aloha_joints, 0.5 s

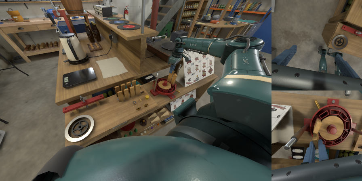R joints 105 76 -120 63 -80 78 -26, 423 -618 150, 0 0 -100, -20 98 0, 11. L joints 132 49 -115 80 -65 103 -152, 482 332 408, 0 0 -100, 0 -100 0, 110. Torso joints 366. Base. Head -35 46. Camera 95 -46 555, 56 -40 -72, -58 -82 0
[2.310, 0.854, -2.008, 1.392, -1.137, 1.796, -2.659, 1.00, 1.837, 1.321, -2.095, 1.103, -1.389, 1.365, -0.456, 0.10, 0.366, 0.000, 0.000, 0.000, -0.614, 0.808]

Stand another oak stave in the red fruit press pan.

[2.310, 0.854, -2.008, 1.392, -1.137, 1.796, -2.659, 1.00, 1.808, 1.317, -2.097, 1.099, -1.379, 1.335, -0.459, 0.00, 0.366, 0.000, 0.000, 0.000, -0.614, 0.808]
